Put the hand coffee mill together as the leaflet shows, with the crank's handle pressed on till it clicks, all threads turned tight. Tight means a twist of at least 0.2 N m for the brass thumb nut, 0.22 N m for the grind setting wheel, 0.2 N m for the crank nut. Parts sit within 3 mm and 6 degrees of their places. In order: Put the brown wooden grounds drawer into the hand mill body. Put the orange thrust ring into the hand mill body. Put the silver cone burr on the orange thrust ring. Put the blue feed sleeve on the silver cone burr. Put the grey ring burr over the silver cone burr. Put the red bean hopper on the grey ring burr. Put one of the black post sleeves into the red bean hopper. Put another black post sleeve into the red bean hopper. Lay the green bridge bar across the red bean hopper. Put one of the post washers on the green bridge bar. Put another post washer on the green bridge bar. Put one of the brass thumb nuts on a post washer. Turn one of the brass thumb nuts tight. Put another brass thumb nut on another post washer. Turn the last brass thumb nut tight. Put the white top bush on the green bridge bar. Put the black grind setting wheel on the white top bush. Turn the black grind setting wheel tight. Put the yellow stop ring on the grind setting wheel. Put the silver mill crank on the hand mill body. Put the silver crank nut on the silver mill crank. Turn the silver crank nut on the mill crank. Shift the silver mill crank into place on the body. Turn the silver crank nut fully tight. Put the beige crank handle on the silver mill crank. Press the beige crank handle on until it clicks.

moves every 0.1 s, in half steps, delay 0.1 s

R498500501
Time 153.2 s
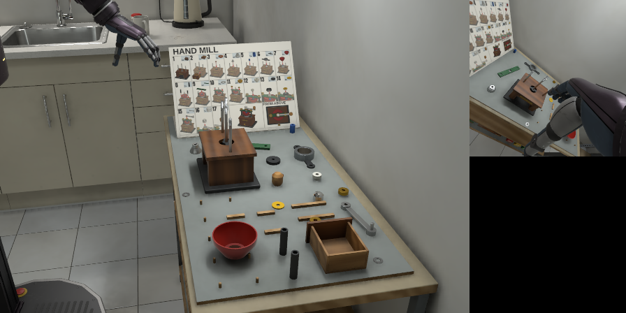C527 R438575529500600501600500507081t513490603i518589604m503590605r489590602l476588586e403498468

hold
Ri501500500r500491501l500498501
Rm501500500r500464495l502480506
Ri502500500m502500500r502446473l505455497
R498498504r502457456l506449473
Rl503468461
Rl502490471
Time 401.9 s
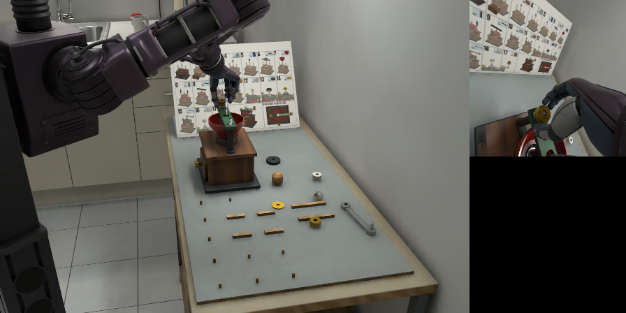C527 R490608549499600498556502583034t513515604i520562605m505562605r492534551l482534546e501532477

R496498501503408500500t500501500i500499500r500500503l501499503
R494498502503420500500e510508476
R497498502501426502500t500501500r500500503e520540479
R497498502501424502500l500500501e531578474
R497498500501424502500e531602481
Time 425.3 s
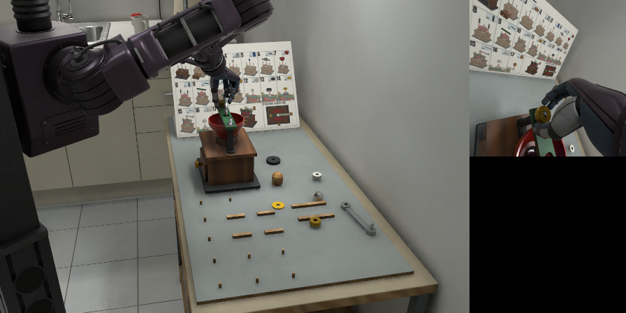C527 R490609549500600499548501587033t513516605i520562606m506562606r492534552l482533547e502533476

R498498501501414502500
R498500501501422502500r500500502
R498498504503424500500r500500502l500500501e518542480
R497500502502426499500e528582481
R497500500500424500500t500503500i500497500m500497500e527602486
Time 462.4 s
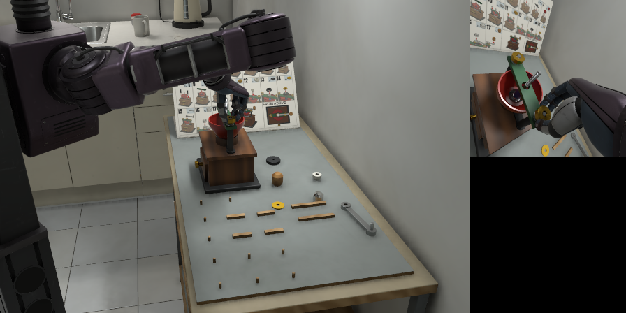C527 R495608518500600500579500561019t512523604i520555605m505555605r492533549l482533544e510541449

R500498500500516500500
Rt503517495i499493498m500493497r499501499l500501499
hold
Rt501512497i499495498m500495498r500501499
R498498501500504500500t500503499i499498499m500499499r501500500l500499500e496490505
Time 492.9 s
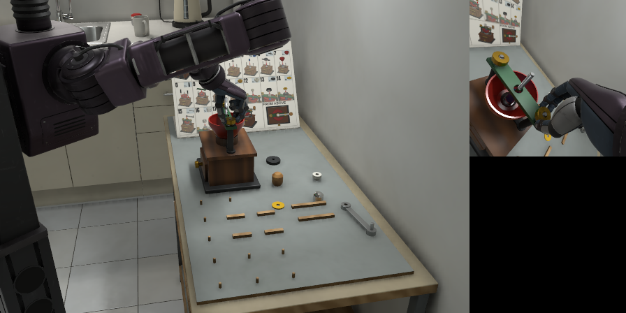C527 R496608519500600501590500543019t513522605i521553606m505554605r492534548l482535543e509538456

R500498500499502498500t504513497i498492497m499494498r500501499
R498498501t503512497
Rm500495498
Rt502511497i499493498m500496498
R497498500500502500500t501505499i500497499m500498499e497490502
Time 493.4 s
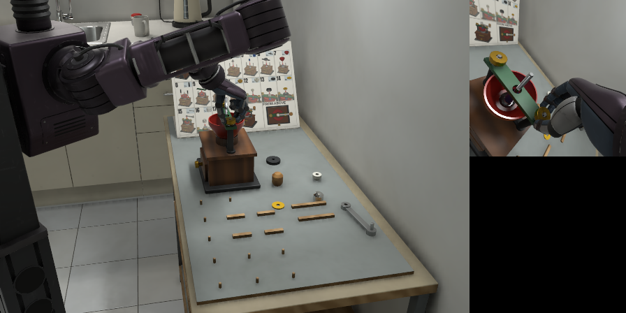C527 R496608519500600500591500542020t515521605i520553605m505554605r492535547l482535543e509538456

Rt500499500i500501500m500501500e493482505
R498500501500468500500t500497500i500503500m500503500e496482473
R497500502498420501500t500496500i500505500m500505500e507514419
R496500501498386501500t499495500i500508500m500507500r500499503l500500502e512548384
R498500497501376502500t499498500i500506500m500505500l500499503
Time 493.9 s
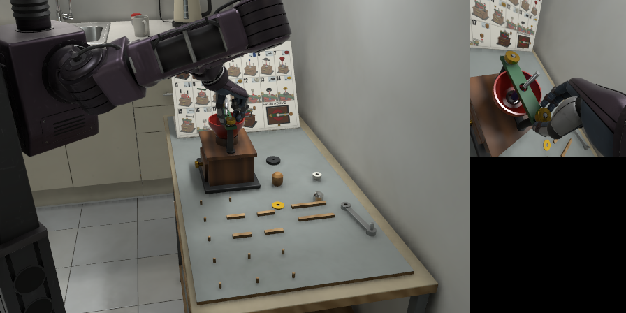C527 R495608519500600499574501568028t514518605i520558606m505558605r492535547l482535543e509537451

R499500498501386502500i499503500l501498503
R497498502503402500500t499501500r500500505l500499504
R496496505503414500500
R498498504502418499500e501514487
R500498503502418499500r500500502l500500501e508540494
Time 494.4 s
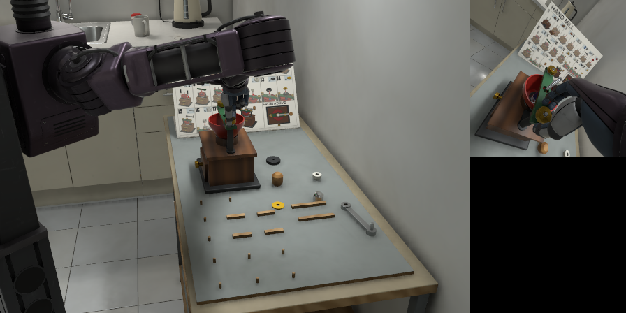C527 R495608519500600499498501600033t513516605i520562606m505562605r492534554l482533548e509542434

R497500500500418500500l501500502e513560501
R497500500500406503500e515564521
R494500499501390502500t500503500i500498500m500499501
R494498502501380502500t500506499i500494499m500495500
R494498502503380500500t500506500i500494500
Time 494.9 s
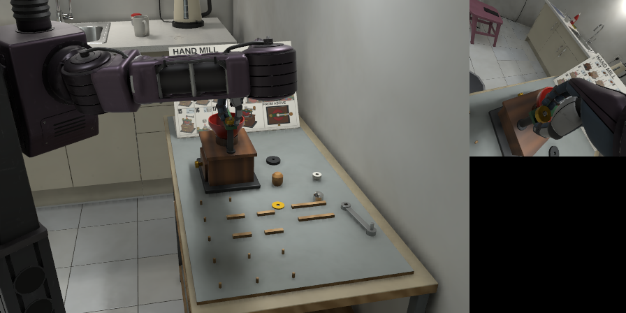C527 R496609518500600500429500570031t513518605i520561606m505561606r492534555l482533550e512553438

R494498502501404502500t500506500i500495500m500494500e504508573
R496498501500446500500t499500500i500496500m500495500
R497498502499508498500i500495500m500495500e499486498
R498500501498568497500i500499500m500494500e497482446
R499500498499608498500t500508498i500498499m500499499l500500499
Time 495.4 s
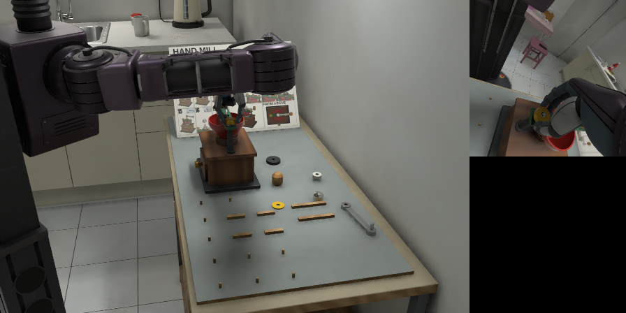C527 R495608519500600500406500534023t513519605i520554606m505553606r492534555l482533550e513556450

R499500498500620497500t502515497i499496499m500497498r499500498l500500498
R499500498502616499500t503520495i499492498m500493496
R498500501502604499500i499492497m500491496r500500497l500500498e487468453
R498500501502596499500i499490497l500500498
R496500501500590500500t504517495m500491496r500500498e492466489
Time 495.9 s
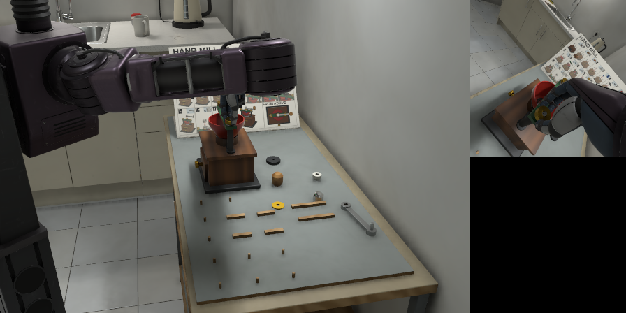C527 R496609518501600499469501595019t512522605i520554605m505554605r492534553l482533548e511550434

R497500500500590500500r500500498l501500498
R497500500500592500500
R498498501500604500500i498491497r500500498l500500498
R498498501502614499500
R497498502500622497500t505517495r500500498l500500498e504472604
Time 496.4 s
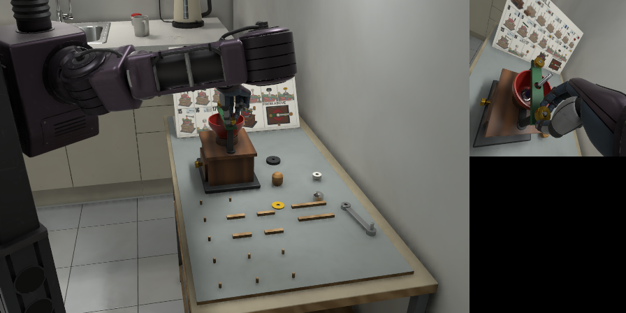C527 R496609518499600499545501589019t512522604i521554605m505554605r492533550l482533545e510546436

R497498502500618497500e490432622
R498498501500580497500e482436593
R500498500499540498500t507517495m499490496r500501499l500501499
hold
hold
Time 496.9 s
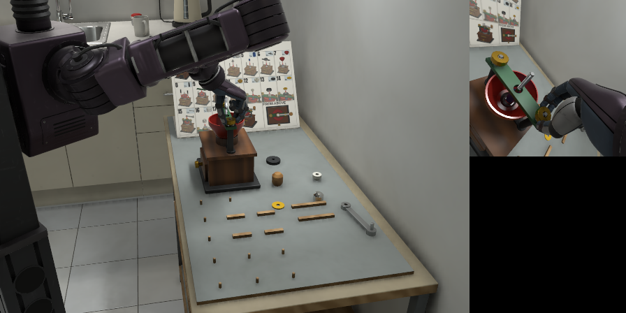C527 R496609519499600501591500542019t511522605i520554605m505554605r492534548l482534543e508537456

R498498501499500498500t508518495r499501499l500501499
hold
hold
R498498501500504500500t504510498i499495499m500495499
R498498501500500500500t500501500i500499500m500499500e493484505
R498498501500464500500t500498500i500502500m500502500r501500500e497486468
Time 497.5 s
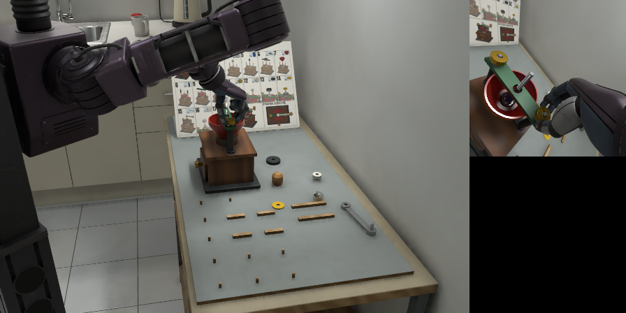C527 R496609518500600500591500542019t512522605i521554605m505554605r491535547l482535542e508537457

R497500502498422501500t501496500i500504500m500504500e508518421
R496500501498396501500t501495500i500507500m500508500r500500501l500499502e516556389
R497500500500398500500m500507499r500499505l501498503e512566394
R500498500502432499500t500499500i499504500m500504500r500499504l500499503
R498498501503470500500m501501500l501498503
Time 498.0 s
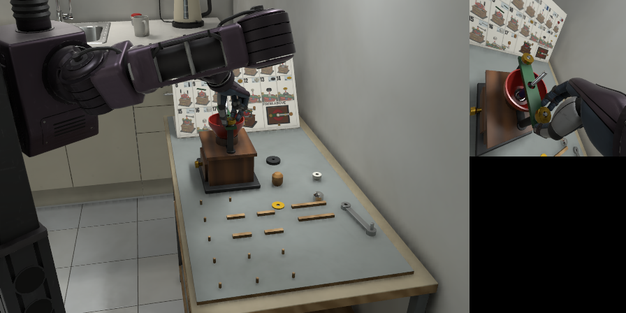C527 R496609519500600499548501588033t512516605i521561605m505562605r492534550l482534545e510544438

Rr500500502l500499504
hold
Rr500500502
Rt500501500r500500502l500500501
Rl500500501
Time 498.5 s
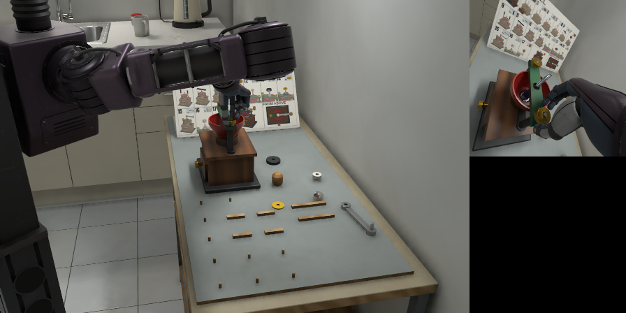C527 R496608519500600500541500591033t512516605i520562605m506562605r492534553l482532549e510545437

R497502500r500500502
hold
hold
hold
Rt500506500i500495500m500495500
hold
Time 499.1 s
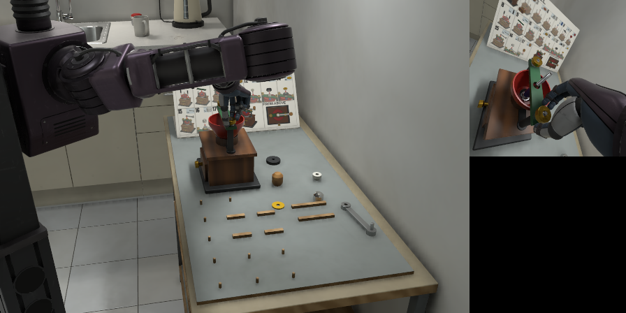C527 R496609518500600500542500591032t512517605i520562605m506562605r492534555l482532550e510545437

Rt500506500i500495500m500495500
Rt500501500i500495500m500495500
Ri500495500m500495500
Rt501508498i500498499m500497499
Rt502520494i499494498m499494497r500500498l501501499
Rt503529489i498489496m499490495l501500498
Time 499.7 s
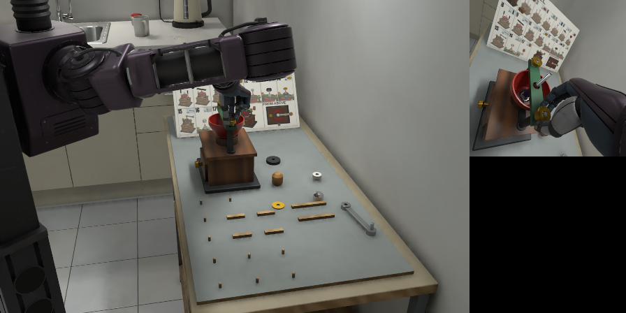C527 R496609519500600500542500591021t512521605i520555605m506555606r492534555l482533550e510545437

R498498501499502498500t503530488i498487496m499488495r500500497l501500498
R500498503499516498500i498486495m500487494l500500498
R500498503500532500500r500500498l500500498
R500498503500542500500r500500498
R498498501500544500500r500500498l501501498
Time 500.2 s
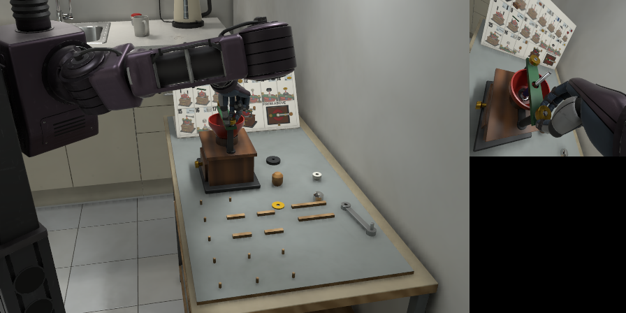C527 R495609518500600500550500587019t511523604i520555605m505555605r492534552l482533547e510545439

R500498500499544498500
R500498500500546497500t508529488i498488496r499500498l500500498e499486544
R500498500499546498500e495470549
R502498499500546500500e489458551
R502498499500546500500t510529488r500501498l500501499e484450555
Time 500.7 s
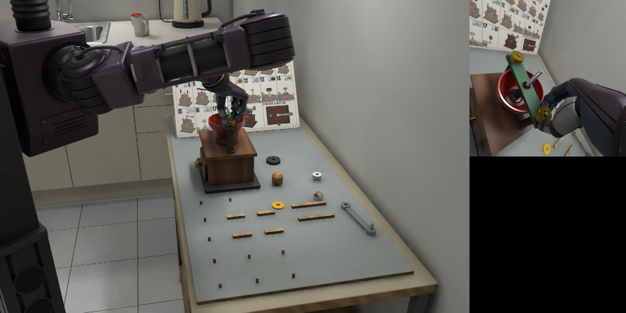C527 R495609519500600500577500563018t508524604i521554605m506556605r492534549l482533544e510543448

R502498499499544498500e480450558
R502498499499528498500t511529488
R502498499499514498500
Rt512529488i497488496r500501499l500501499
hold
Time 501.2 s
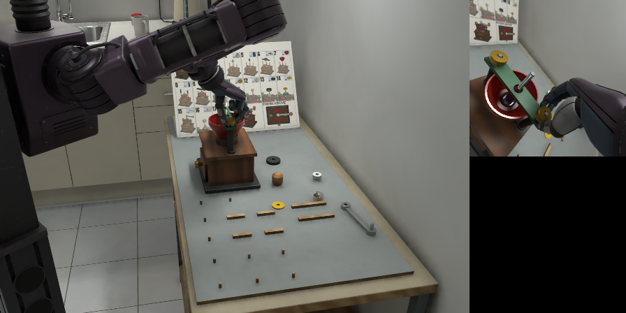C527 R495609519500600500591500541018t508524604i521554605m506555605r492534548l482534543e507534458

hold
R498500501500500500500t513529488r500501500
hold
hold
hold
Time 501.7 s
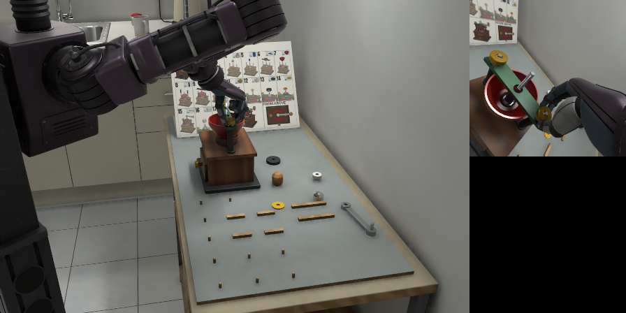C527 R495609519500600500591500541018t509524604i521554605m506555605r492536547l482535542e507534458

R498500501500500500500
Rt513530487i497487495m498486494
hold
hold
Rt509522492i498491497m500491496
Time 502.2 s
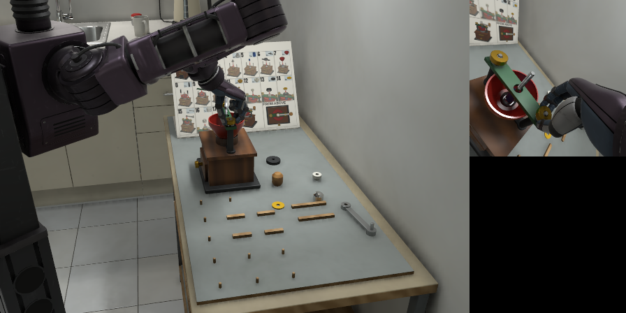C527 R495609518500600500591500541018t511524605i520554605m504555605r492536547l482535542e507535458

Rt502506498i499497499m501498499
Rt499499500i500501500m501502500
Rt499497500i500503500m500503500
Rt500494500i500505500m500505500
Rt502494500i500508500m500506500r500498502l500499501
Rt502496500i500504500m500503500r500498505l500498505
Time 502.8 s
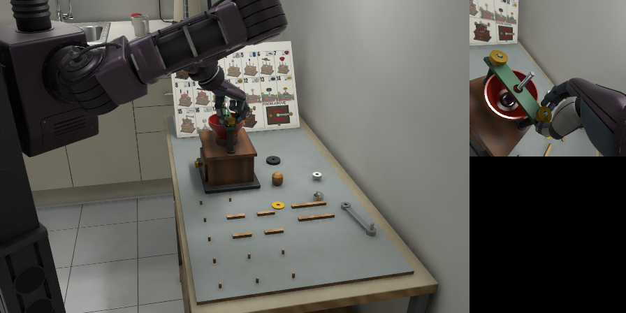C527 R495609519500600500591500541028t510518605i521558605m505559605r492536547l482535543e507535458

Rt502499500r500499504l500499503
Rt501501500r500500503l501499505
Ri499500500r500500502
Rl501499503
Rr500500502
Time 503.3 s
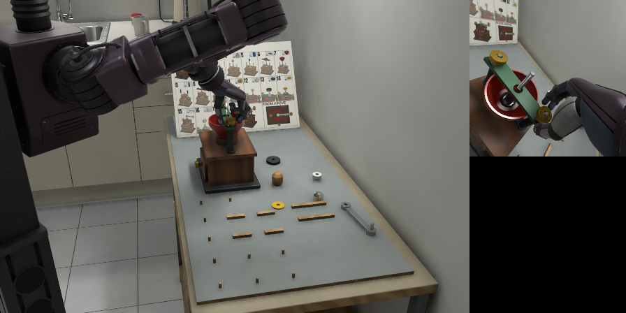C527 R495609519500600500591500541032t512517605i520562605m505561605r492534553l482533549e507535458

Rl500500501
Rr500500502
hold
hold
R497498502500502500500
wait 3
R497498500
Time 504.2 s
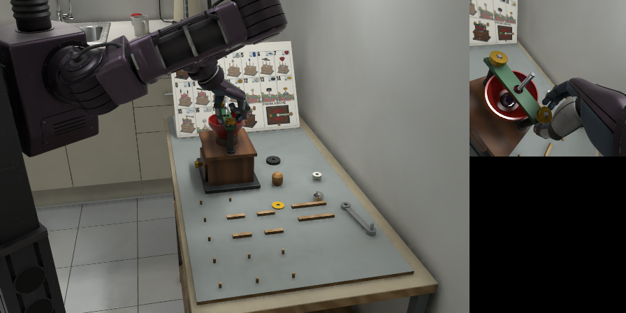C527 R495609519500600500592500540032t512517605i520562605m505561605r492534555l482533550e507534459

R499498498500504500500
R500496497500498500500e495488496
R500498500500462500500e501490460
R498498501500418500500e509516415
R497500500500392500500e518556383
R496498498500394500500e516578387
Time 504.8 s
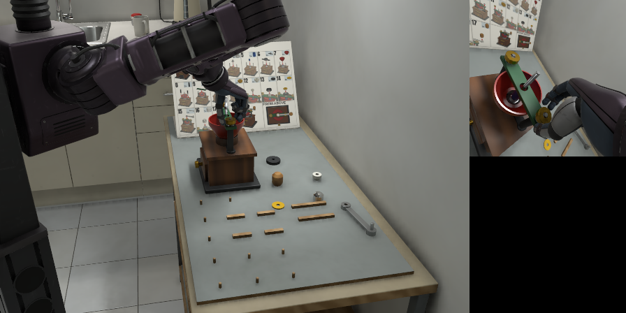C527 R495609519499600500575501567032t512517605i520562605m505561605r492534555l482533550e508534452

R497498500502428499500
R500498503502468499500
hold
hold
hold
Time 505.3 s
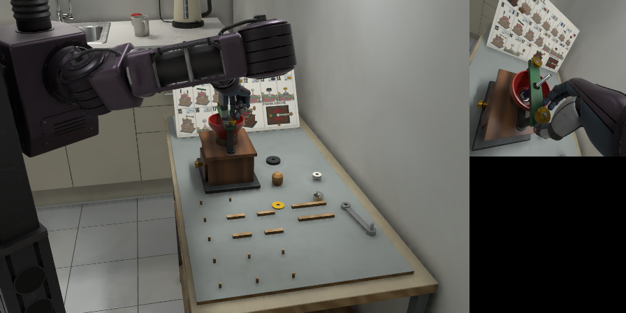C527 R495608519500600500542500591032t512517605i520562605m505561605r492534555l482533550e510544438

hold
hold
R497500500
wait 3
Rt500505500i500496500m500496500
hold
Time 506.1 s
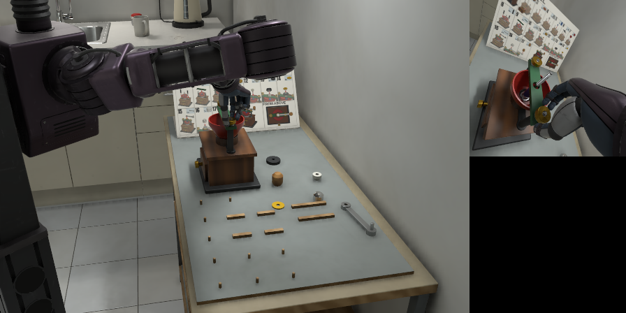C527 R496609518500600500542500591032t512517605i520562605m505561605r492534555l482533550e510544437

Rt500505500i500496500m500496500
Rt500505500i500496500m500496500
Rt500499500i500496500m500496500
Ri500496500m500496500
Rt501508498i500498499m500498499
Rt502521494i499494498m500494497r500500498l500500498
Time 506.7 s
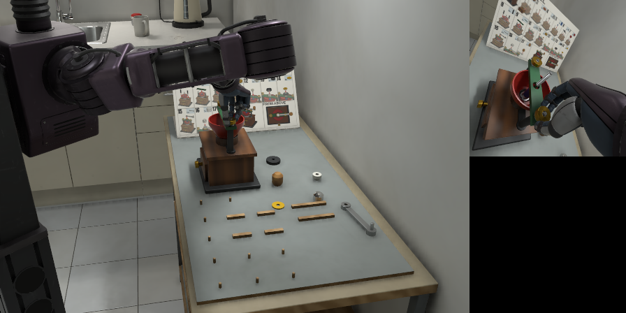C527 R496609518500600500542500591023t512520605i520556605m505555605r492534555l482533550e510544437

Rt503530489i499489497m500489495
Rt503530488i498488496m500488495r500500497l501500498
R498500501500508500500i498486495m500487494l501501498
R500500503500524500500r500500498
R500500503500536500500r500500498l500500498
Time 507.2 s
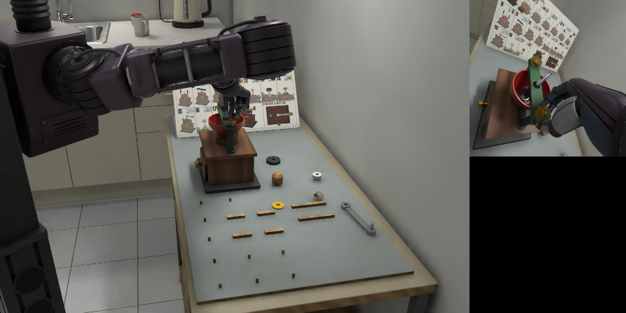C527 R495609518500600500543500590019t513524604i520555605m505555605r492534552l483533547e510544437

R498498501500542500500i498487496r500500498l500500498
R500498500500544500500
R500500500499546498500t507529488m499486494r500500498l500500498
R500500500499546498500e500486546
R500498500499546498500t511529488r499501498l500501499e495468549
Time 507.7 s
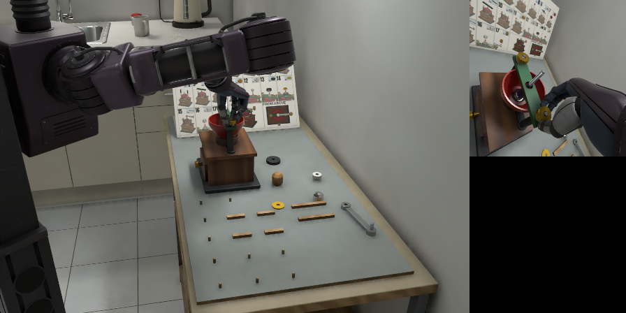C527 R495609518500600500570500571018t508524604i521554605m506556605r492534550l482533545e511544445

R502498499500540500500e489460547
R500498500500528500500t514529488l500501499
R498498501500520500500e491474526
R498498501499516498500t514529487i497487495r500501499l500501499
R498498501499516498500e492478523
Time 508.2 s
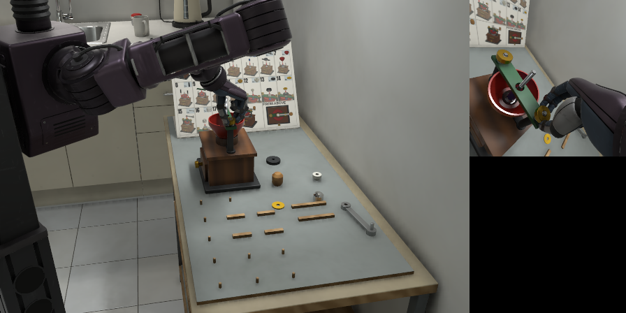C527 R496609518500600500587500549016t507525604i521554605m506554604r491535548l482535543e509538454

R498498501499516498500t516529487r500501499e490480521
R498498501500512500500
hold
Rt517529487i496485495
hold
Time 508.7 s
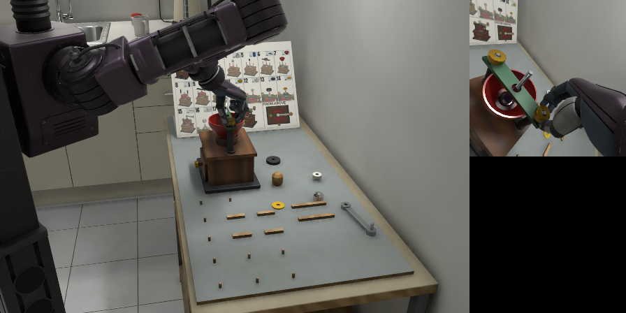C527 R496609518500600500591500541016t507525604i521555605m506553604r491536547l482535543e507534458

hold
R498498504500504500500t510515496i498492498m499494498e496490508
R498498504500500500500t499500500i501499500m500501500e495486506
R496500508500462500500t498498500i501501500m500504501e500494468
R495500506498418501500t499496500i501503500m501506501e514532415
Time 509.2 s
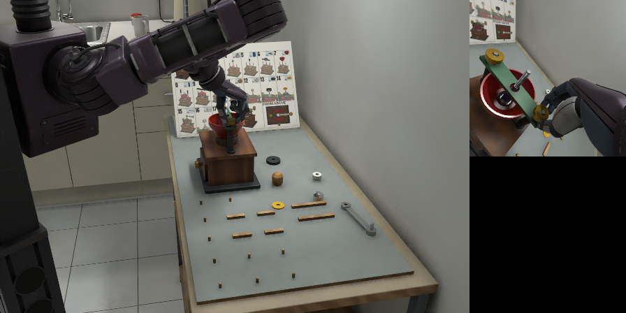C527 R496609518500600500591500541019t507523604i521556605m505553604r491536547l482535543e507533457

R494500502500392503500t503493499i500508499m501508500r500500501l500500501e522570378
R499500498501394502500t506493500i500505500m500508500r500498505l501497503e517578384
R500500500502430499500t505496500i499502500m500504500r500499504l500499503
R498498501502466499500t503500500r500498504l500498505
R495498503t501501500i499500500m500499500r500500504
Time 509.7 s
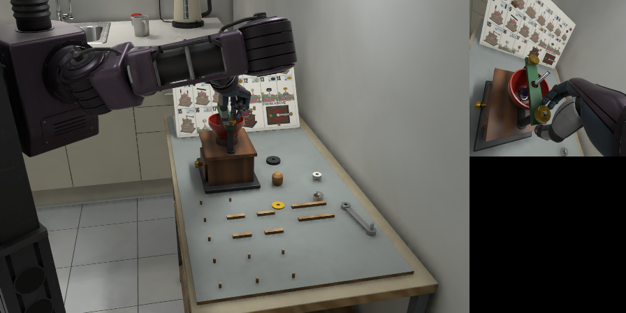C527 R496609518500600500543500590034t511516604i521562605m506563605r492534551l482534546e510544438

Rr500500504l501499503
hold
Rt501504500i500496500m500496500r500500502l501500501
Rl500500501
Ri500496500m500496500
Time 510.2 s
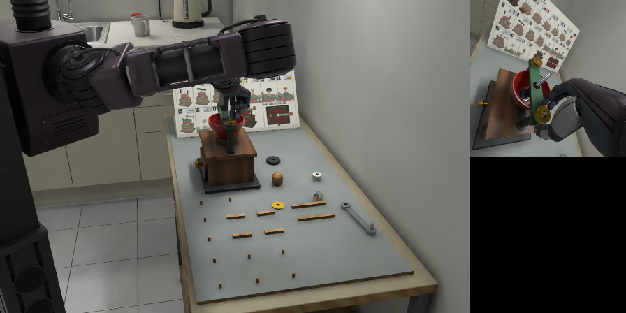C527 R496609518500600500541500591029t512518604i520560605m506560605r492534555l482533549e510544437

Rt500503500i500496500m500496500
Ri500496500m500496500
Rt500503500i500495500m500496500
Rt501505499i500498499m499498499
Rt502516495i499493497m499493497r500500498l500501498
Rt503527490i498488495m499488494l501500498
Rt503528489i498486496m500487495r500500497l501500498
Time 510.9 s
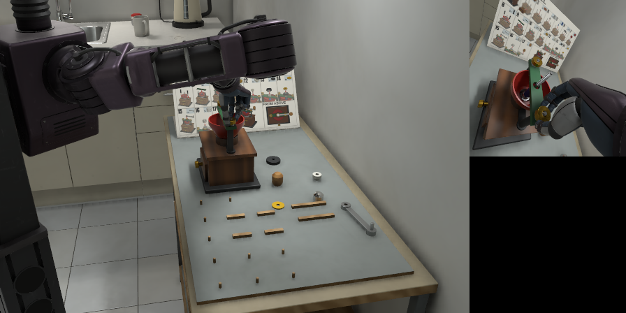C527 R496609518500600500541500591019t513523604i520555605m505555604r492534554l482533549e510544437

R498498501500510500500t503528489i498485495m500487495l501501498
R498498501500524500500r500500498l501500498
R498500501499538498500r500500498l500500498
R498500501499542498500m499487494r500500498l500500498
R498500501500544500500
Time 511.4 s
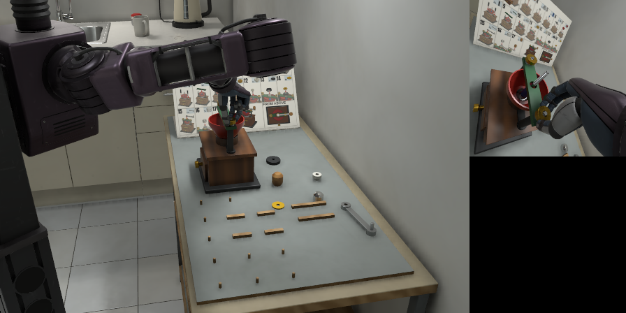C527 R495609518500600500559500581018t510523604i521554605m506555605r492534551l482533546e511544441

R500500500500544500500r500500498l500500498
R499500498500546500500e498486543
R499500498499544498500t510528489m499486494r500501498l500501499e492468552
R500498497499540498500e489458547
R500498497499530498500t514527489l500501499e489466537
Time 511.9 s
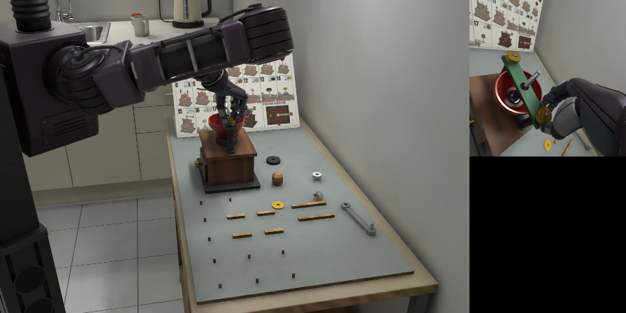C527 R495609519500600500581500558017t505524603i522552604m505555605r492534549l482534544e510541450

R500498497500522500500e491476526
R500498497500516500500t515528488m499485493r500501499l500501499
R499500498500500500500
Rt517528488i496487495
hold
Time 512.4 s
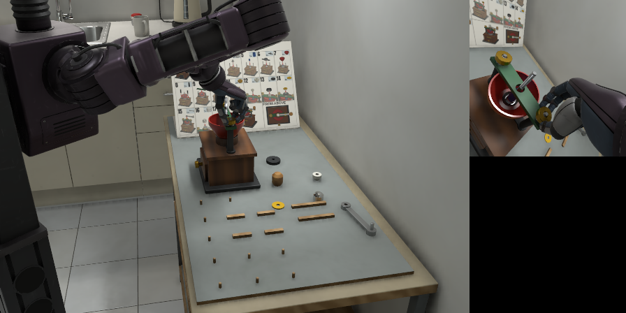C527 R495609519500600501587500549017t506524603i522552604m504555605r492535547l482535543e508537455

hold
hold
Rt513526490m500490496r499501499
Rt506512497i498493498m500496498r500501500
Rt500499500i500501500m500501500r500499500
Rt500497500i500502500m500503500r500499500
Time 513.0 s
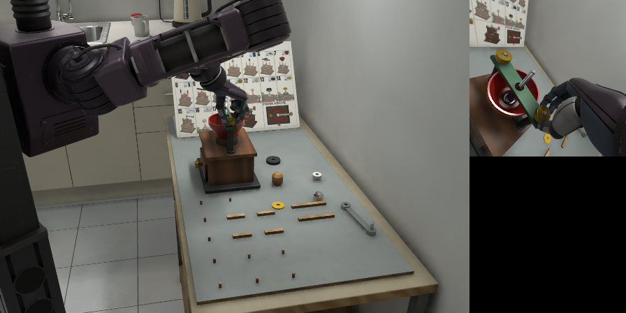C527 R496609518500600500587500549017t509524604i521554605m504553604r491536547l482535543e509537454

Rt501496500i500504500m500504500
Rt503493500i500508500m500508500r500500501l500499501
Rt504493500i499506500m501509500r500499505l500498504
Rt503496501m501505501r500499504l500499503
Rt502500501m501501501l501498503
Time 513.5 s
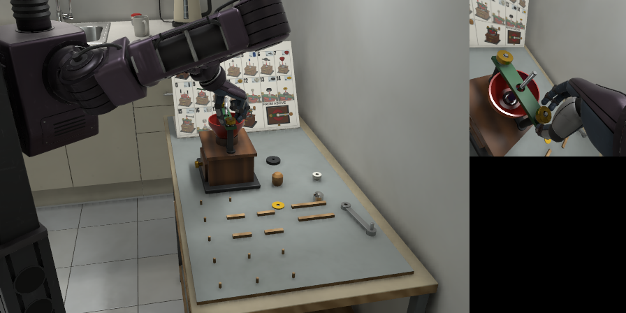C527 R495609519500600500587500549035t511515604i521562605m504563604r492534550l482534545e508537455

Rr500500502l501499504
hold
Rr500500502
Rr500500502
Rl500500501
Rr500500502
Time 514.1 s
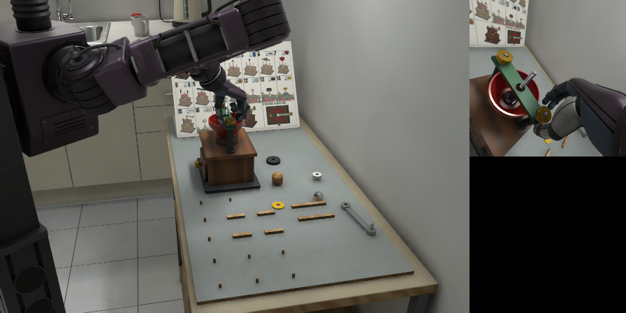C527 R495609519500600500587500549034t512516605i520563605m505563605r492534554l482533549e509537455

hold
R497498502
hold
R497498502
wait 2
R501472502t500499500m500501500e490470490
R511450502e484456480
